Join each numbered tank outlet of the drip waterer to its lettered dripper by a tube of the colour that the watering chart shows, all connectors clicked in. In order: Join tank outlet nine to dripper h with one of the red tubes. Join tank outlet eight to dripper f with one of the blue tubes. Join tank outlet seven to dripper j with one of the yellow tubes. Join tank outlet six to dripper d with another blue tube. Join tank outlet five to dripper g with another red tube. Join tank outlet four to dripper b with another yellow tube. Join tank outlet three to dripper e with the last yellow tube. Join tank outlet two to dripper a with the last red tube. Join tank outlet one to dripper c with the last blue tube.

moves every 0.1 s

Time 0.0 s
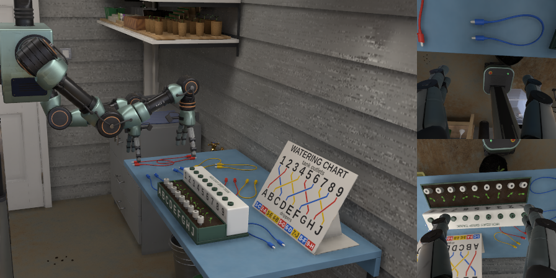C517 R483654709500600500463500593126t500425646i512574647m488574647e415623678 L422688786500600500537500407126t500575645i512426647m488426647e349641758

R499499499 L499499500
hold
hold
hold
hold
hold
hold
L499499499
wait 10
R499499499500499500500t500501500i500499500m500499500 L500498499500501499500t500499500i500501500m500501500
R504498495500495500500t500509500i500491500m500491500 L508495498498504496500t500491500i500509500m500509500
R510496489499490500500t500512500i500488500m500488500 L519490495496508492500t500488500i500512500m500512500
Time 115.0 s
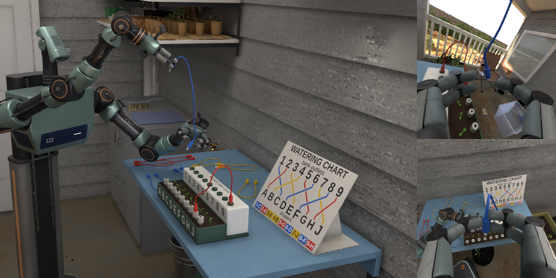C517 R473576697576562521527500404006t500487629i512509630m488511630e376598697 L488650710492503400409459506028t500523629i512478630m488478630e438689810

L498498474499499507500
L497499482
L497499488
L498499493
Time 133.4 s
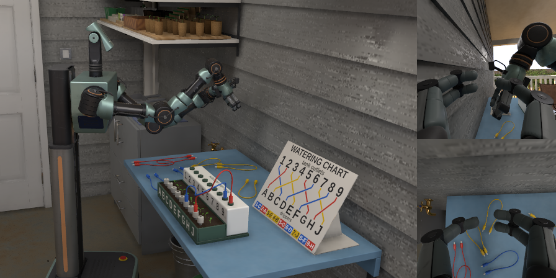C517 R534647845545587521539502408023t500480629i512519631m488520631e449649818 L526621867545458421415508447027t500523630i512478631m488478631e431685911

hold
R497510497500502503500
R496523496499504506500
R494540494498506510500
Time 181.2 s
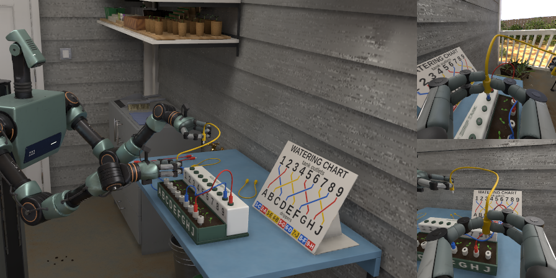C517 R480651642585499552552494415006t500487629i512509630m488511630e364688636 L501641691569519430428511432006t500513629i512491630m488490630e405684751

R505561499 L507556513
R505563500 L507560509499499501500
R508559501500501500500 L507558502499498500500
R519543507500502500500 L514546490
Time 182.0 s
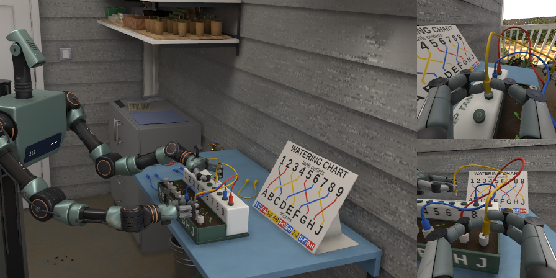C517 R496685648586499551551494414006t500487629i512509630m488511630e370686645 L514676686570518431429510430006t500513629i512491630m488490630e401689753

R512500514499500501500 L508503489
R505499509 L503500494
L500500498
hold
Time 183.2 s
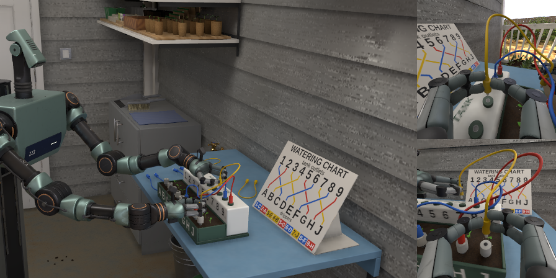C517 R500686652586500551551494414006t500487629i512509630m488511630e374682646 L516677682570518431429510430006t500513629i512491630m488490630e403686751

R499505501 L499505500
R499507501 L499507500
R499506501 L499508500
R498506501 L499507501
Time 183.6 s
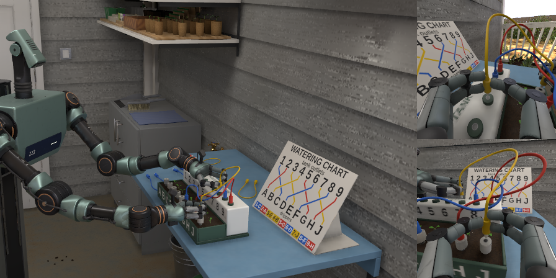C517 R500689652586500551551494414006t500487629i512509630m488511630e374682646 L517680682570518431429510430006t500513629i512491630m488490630e403687751

R498506501 L499507501
R498506501 L499506501500500501500
R499507500500500501500 L499507501
R499508500500500502500 L499509501
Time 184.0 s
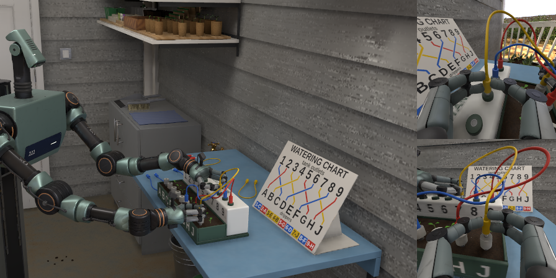C517 R500691652586500551551494414006t500487629i512509630m488511630e374681646 L516683682570519431429510430006t500513629i512491630m488490630e403687752

R499510500 L500511500501500501500
R500512500 L500513500501500502500
R500513500500500502500 L500513500
R500514500499500503500 L500515500502500503500
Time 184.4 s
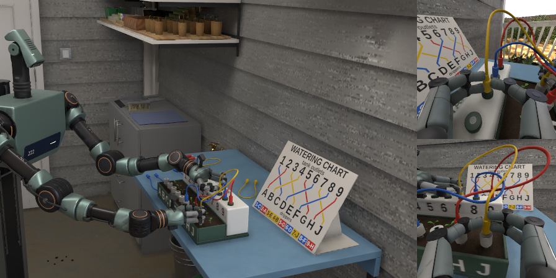C517 R500692652586500551551495414006t500487629i512509630m488511630e376679646 L516684683570519432429510430006t500513629i512491629m488490630e403687752

R500515500498500504500 L501516500
R500513500500500501500 L501516499500501501500
R499511500502500498500 L500511500498501498500
R499508500 L499508501
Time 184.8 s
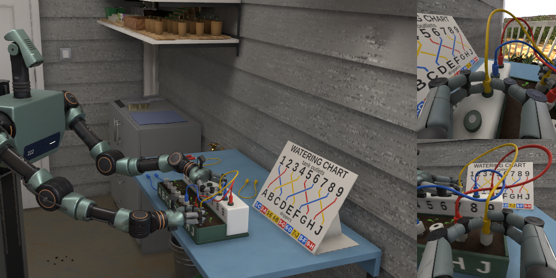C517 R500693652586500551551494414006t500487629i512509630m488511630e376678646 L516685682570518431429510430006t500513629i512491630m488490630e403687752

R499504500500500501500 L500504500501500501500
R499503500 L500503500
hold
hold
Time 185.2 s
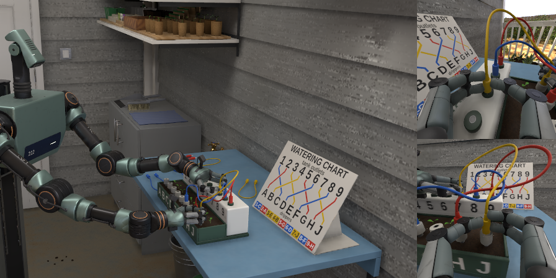C517 R500693652586501551551495414006t500487629i512509630m488511630e375680646 L516685682570519431429510430006t500513629i512491630m488490630e403687752

R498501500m500488494 L499501500m500512494
R497499500t500508495i500494497m500493496 L498499501t500492495i500505497m500506496
R494498497t500499499i500503499m500501498 L495498504t500501499i500495500m500496499
R489498493t500493501i500510501m500507500 L491497508t500509502i500489501m500489500
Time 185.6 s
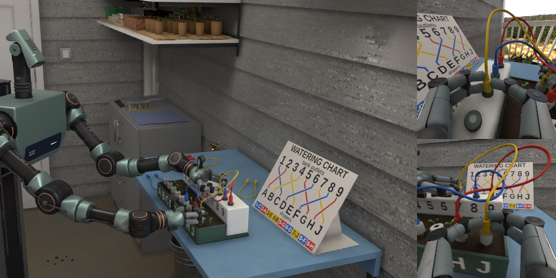C517 R500693652586501551551495414008t500486629i512510630m488512631e374682646 L516685683570519431429510430008t500514629i512490630m488489630e402688752

R482496489t500493501i500510501m500508500 L485496514t500510502i500488501m500488500
R476493486t500494501i500508501 L481494517t500508501m500491501
R469489483500500499500t500498500i500503500m500503500 L476493521t500503499i500496500m500496500
R464487480500500500500 L472492526m500499500
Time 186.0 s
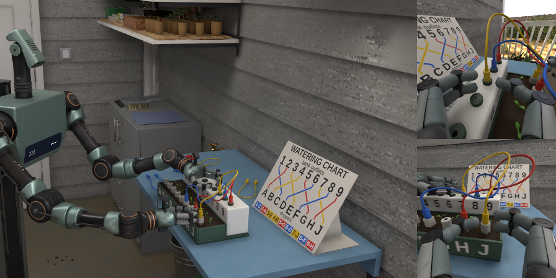C517 R491691646586501551551495414023t500479630i512519631m488519630e366690644 L509684689570519431429510430028t500523630i512478631m488478630e396694756

R462484480499499504500 L467491532
R467482484499497509500 L464488534
R482485490498497518500 L460485535500502499500
R498490497497498527500 L460480529501505496500
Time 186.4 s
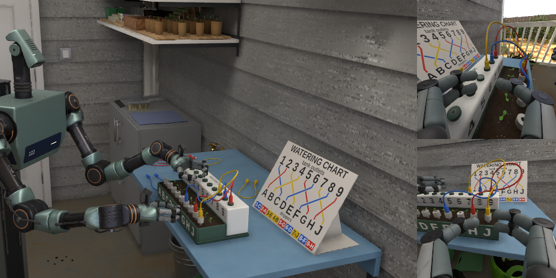C517 R478686639584513553554501416023t500480629i512519631m488519630e357694637 L495679703570519431429510431028t500523629i512478631m488478630e386703765

R508487499496503532500 L469469507502512490500
R509484499496509533500 L480459484503518484500
R508474500497514531500 L486451472502523481500
R506465503498518530500 L487450471502525481500
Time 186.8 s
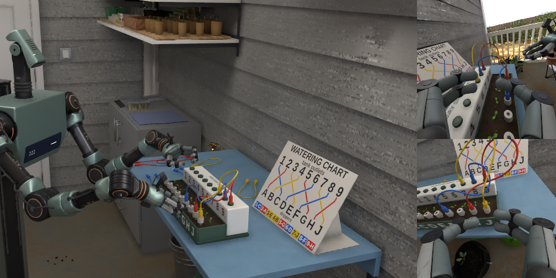C517 R482680638574551544540519411023t500480629i512519631m488519630e370683638 L485664700556510418419527448028t500523630i512478631m488478630e389703769

R502459506498522528500 L486453471500525483500
R498459509497525525500 L485463472497522486500
R494460510497526523500 L486474475496518490500
R490461512497527521500 L489482480496513493500
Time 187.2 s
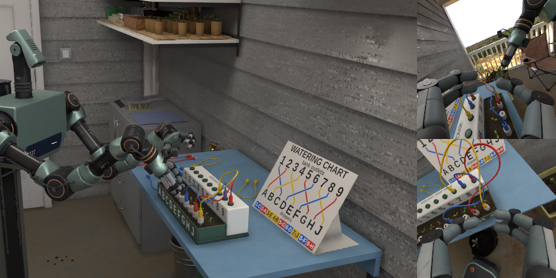C517 R481665641561576520500525403023t500480629i512519631m488519630e384667647 L479649688529498404414543473028t500523630i512478631m488478630e399695764

R486462513496527519500 L494490489497507496500
R484465514495526516500
R485470512496521512500
R487478509497516507500
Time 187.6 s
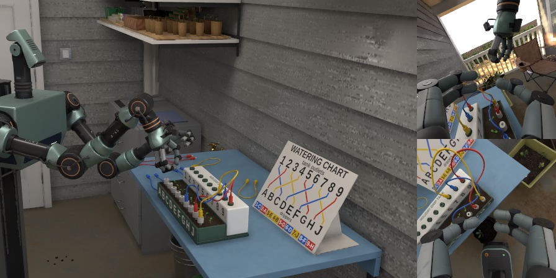C517 R476651646545589497462517409023t500480629i512519631m488519630e391652658 L477646685523495403414545477028t500523630i512478631m488478630e401693763

R492487504498509504500
hold
hold
hold
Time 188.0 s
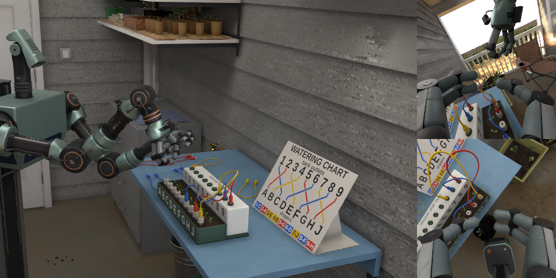C517 R474648647541591492454513412023t500480629i512519631m488519630e392649660 L477646685523495403414545477028t500523630i512478631m488478630e401693763

hold
L498499500
L498500499
hold
hold
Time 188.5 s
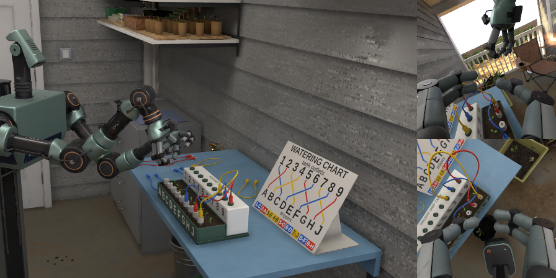C517 R474648647542591492454513412023t500480629i512519631m488519630e392649660 L477647685523495403414545477028t500523630i512478631m488478630e400693762

hold
L498499500
B499504502
B497512505
B494522509
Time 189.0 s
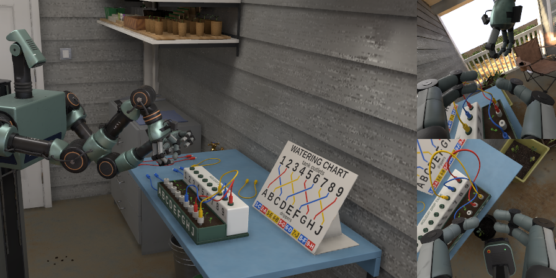C517 R475648648542591493455514412023t500480629i512519631m488519630e392649663 L477647687524495403414545477028t500523630i512478631m488478630e400693765

B492530513
B490538516
B488546520
B486554523
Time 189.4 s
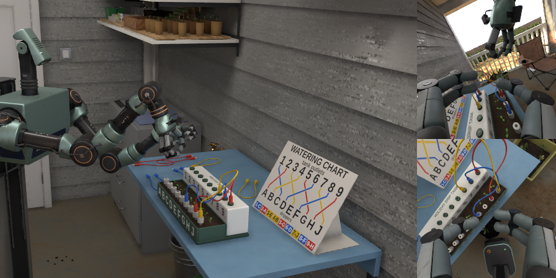C517 R479648671542591495459514410023t500480629i512519631m488519630e396649682 L480647710528495404415545473028t500523630i512478631m488478630e399693784

B485558525
B483564527
B481567529
B480569530
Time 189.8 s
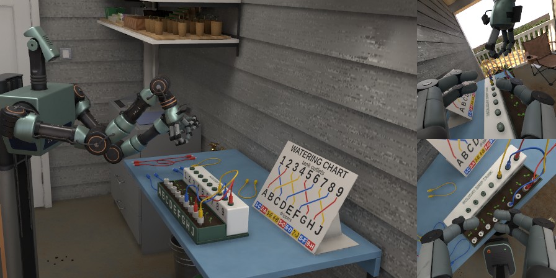C517 R484648711542591498466514407023t500480629i512519631m488519630e400649714 L482647749535495406417545467028t500523630i512478631m488478630e396693816

B480571531
B480572531
B480571531
B481570530
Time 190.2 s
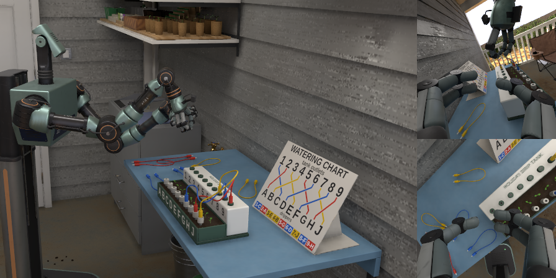C517 R485648756542591501474513404023t500480629i512519631m488519630e402649752 L480647794543495410421545459028t500523630i512478631m488478630e388693854

B482566529
B483561527
B485556525
B487551522
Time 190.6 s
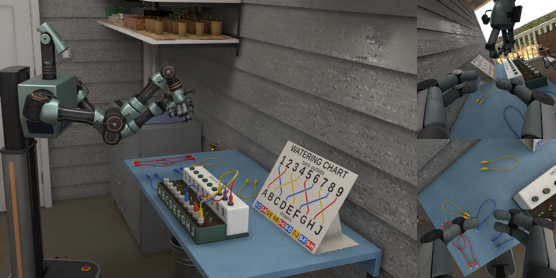C517 R483648796542591504482513403023t500480629i512519631m488519630e400649785 L475647834550495414424545453028t500523630i512478631m488478630e379693886

B488544519
B490537516
B493527512
B495519508
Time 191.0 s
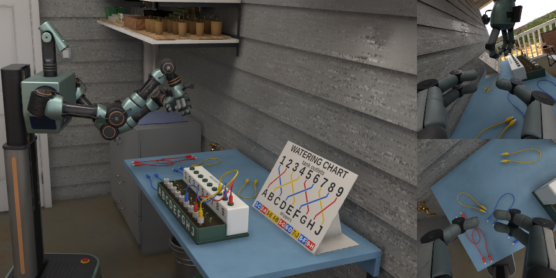C517 R480648821542591506486513402023t500480629i512519631m488519630e399649805 L471646858554495416426545450028t500523630i512478631m488478630e373693905

B497509504
hold
hold
hold
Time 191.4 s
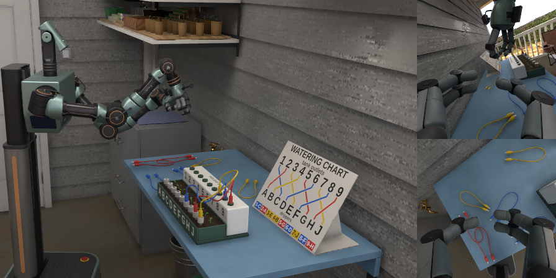C517 R480648823542591507487513402023t500480629i512519631m488519630e398649808 L470647861555495416427545449028t500523630i512478631m488478630e371693907

hold
hold
hold
hold
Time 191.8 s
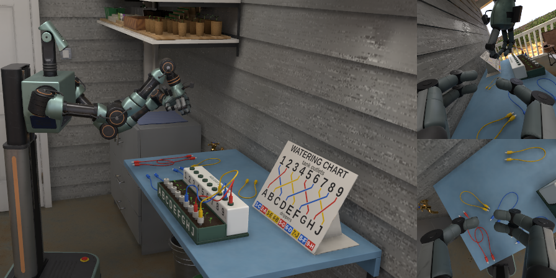C517 R480648824542591507487513402023t500480629i512519631m488519630e398649808 L470647861555495417427545449028t500523630i512478631m488478630e371693907

hold
R498510499501503502500
R496522500502506505500
R494538500503510509500
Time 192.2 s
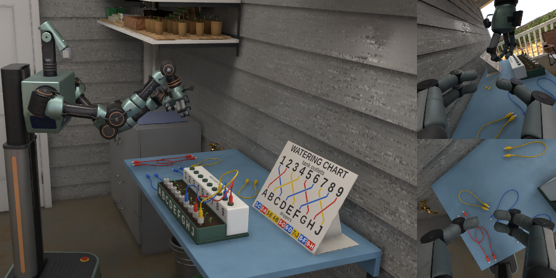C517 R480652824539592507482514403023t500480629i512519631m488519630e397651808 L470647861555495416427545449028t500523630i512478631m488478630e371693907

R492548500503514511500
R489558499503517513500
R486561500503518514500
R483561499502518514500
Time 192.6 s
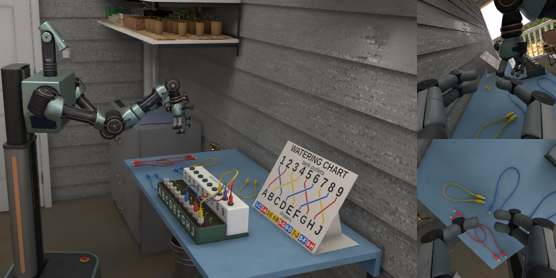C517 R476675824524597504459514410023t500480629i512519631m488519630e395660809 L470647861555495416427545449028t500523630i512478631m488478630e371693907

R480562499501518514500
R479557499500517512500
R479551499499516511500
R482539499499512509500
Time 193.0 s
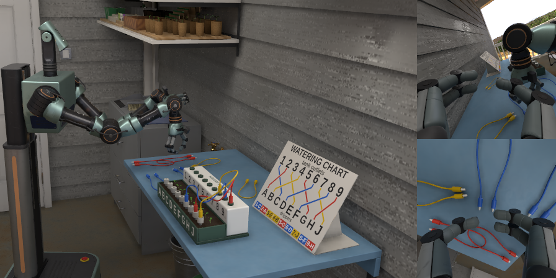C517 R467699824506600501436505423023t500480629i512519631m488519630e390669809 L470647861555495416427545449028t500523630i512478631m488478630e371693907

R486528500499509507500
R492514500
R496504500
R498499500500500500500
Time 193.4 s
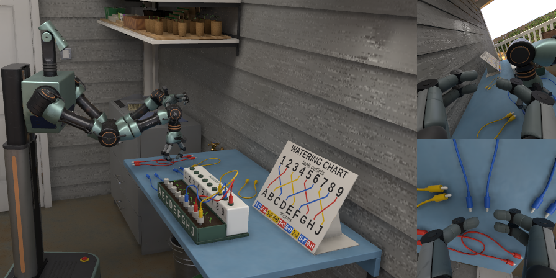C517 R464707824500600500430500428023t500480629i512519631m488519630e389672809 L470647861555495416427545449028t500523630i512478631m488478630e371693907

hold
hold
R503506495501499500500
R507513490501498500500
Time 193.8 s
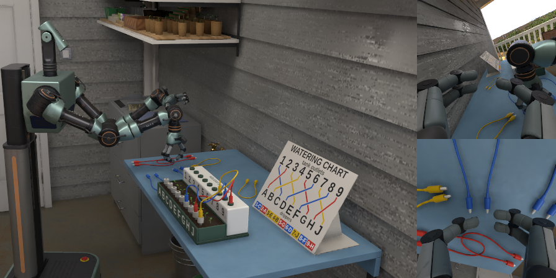C517 R464709823500600501431500428023t500480629i512519631m488519630e389672809 L470647861555495416427545449028t500523630i512478631m488478630e371693907

R508518488500497500500
R506518490
R502515493500498499500
R499511495
